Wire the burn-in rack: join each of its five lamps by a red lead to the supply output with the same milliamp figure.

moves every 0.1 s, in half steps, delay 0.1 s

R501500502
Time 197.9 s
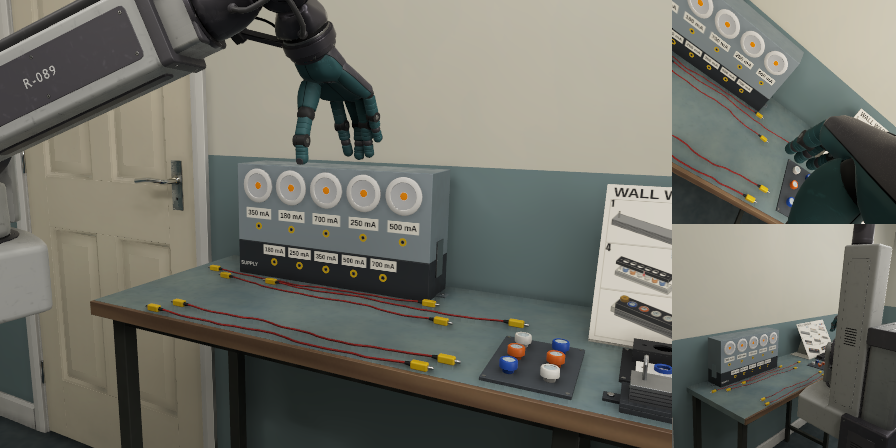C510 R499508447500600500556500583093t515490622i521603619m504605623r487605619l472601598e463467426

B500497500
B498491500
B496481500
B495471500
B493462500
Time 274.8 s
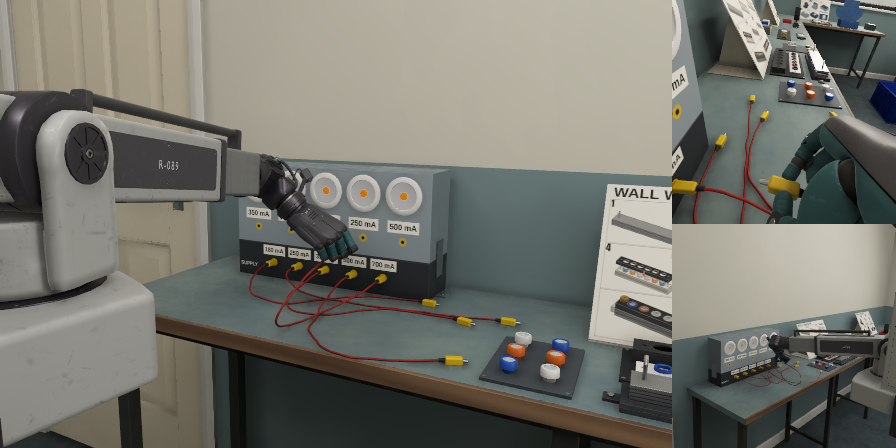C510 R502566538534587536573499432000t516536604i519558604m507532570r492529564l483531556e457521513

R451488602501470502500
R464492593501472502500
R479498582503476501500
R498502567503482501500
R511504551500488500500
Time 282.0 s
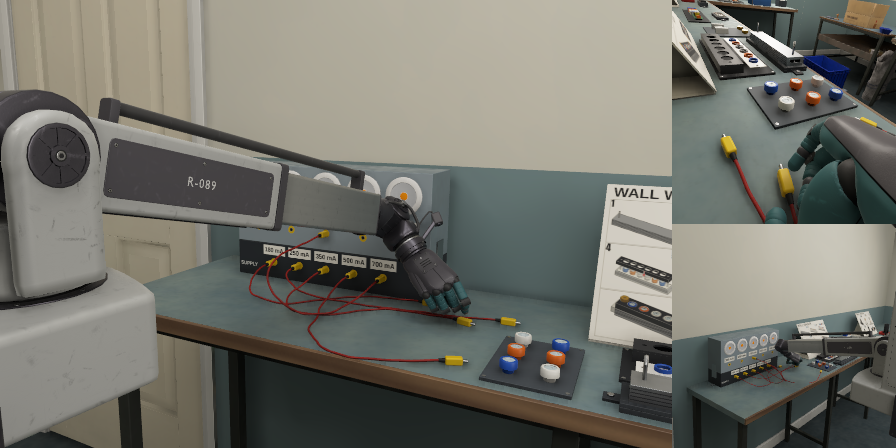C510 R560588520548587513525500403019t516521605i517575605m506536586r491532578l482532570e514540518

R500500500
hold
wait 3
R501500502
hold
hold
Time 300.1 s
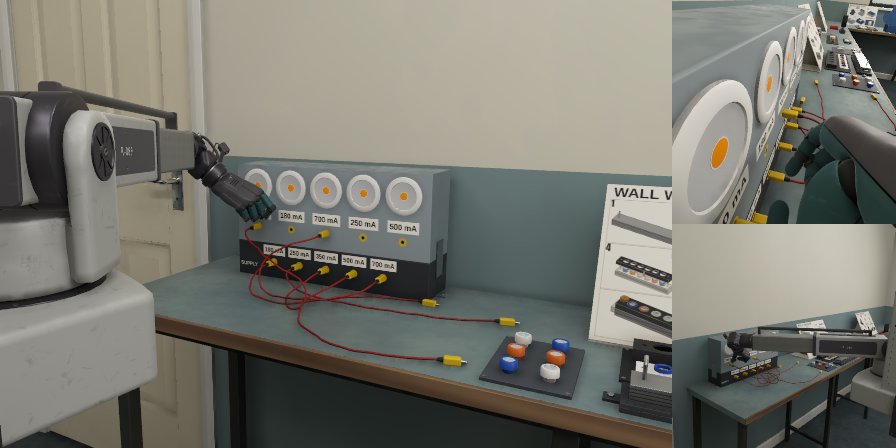C510 R457556586528585544584500446010t517526605i518569605m506534581r492529572l482531564e419513552

R601506428498514501500m500501503r500501503l500501502
R605508427500514500500m500501502r499502505l500501506
R605508427499514498500t500500501m500500502
R605508427497516499500r500501502l500501502
R605508427498516501500r500501500l500500502
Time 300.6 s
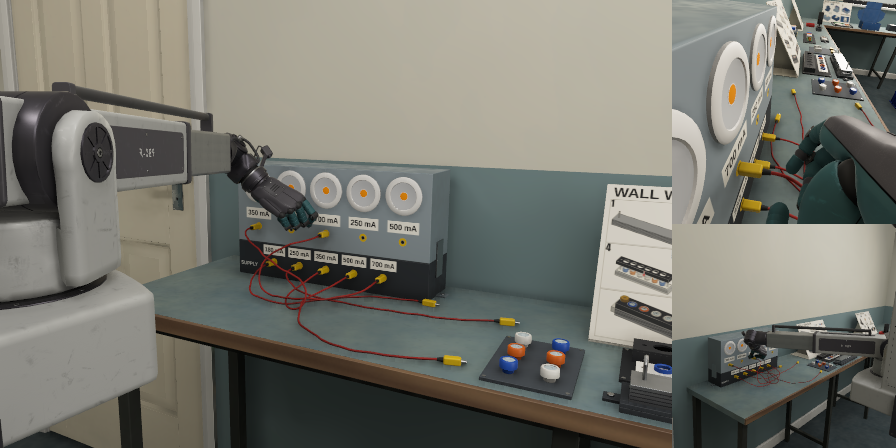C510 R483557567533585540577500436014t517525604i518571606m506536586r491531578l482532569e440514539

R605508427498514501500
R605510427500514500500
R605512430499514498500
R606516432497514499500
R608520435498512501500
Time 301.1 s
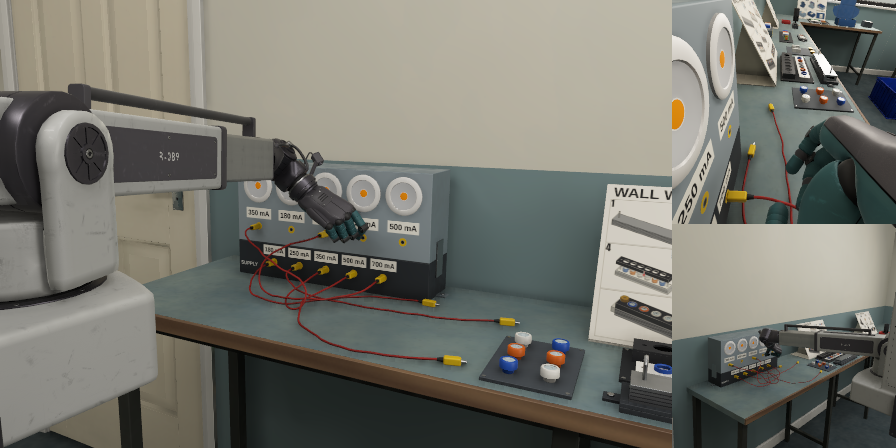C510 R511560548537586535568500427014t517525604i518571606m506536587r491532578l482532571e463516526

R609524439500512500500
R608530442500512500500
R611536445499512498500
R612538447499512498500
R612538447500512500500
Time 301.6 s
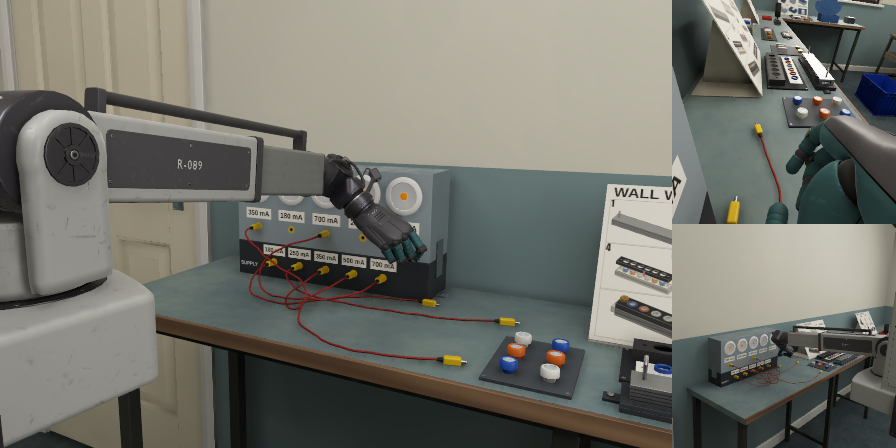C510 R540567533540586530560500420014t517525604i518571606m506536587r491532578l482532571e488521516

R610538448498510501500
R608536449498510501500
R602538454500512500500
R595542461500514500500
R581544476499514498500
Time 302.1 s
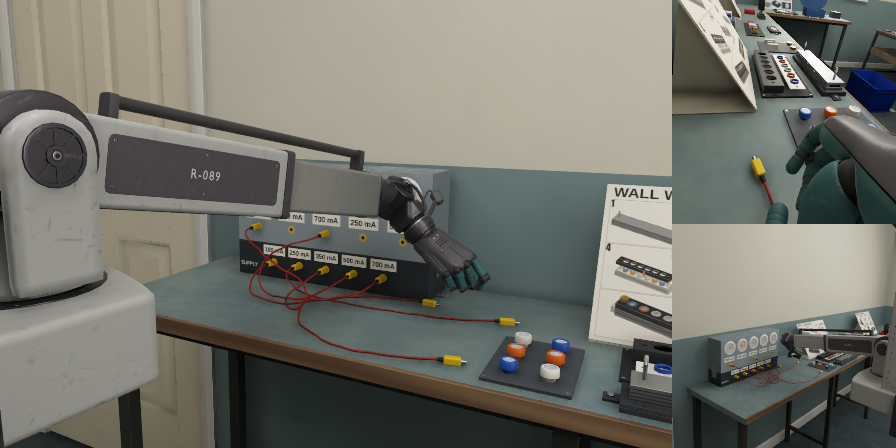C510 R568578520542587526551501414014t517525604i518571606m506536587r491532578l482532571e514530509

R565546489500516500500
R544544501498516501500
R528538510498516501500
R514522510
hold
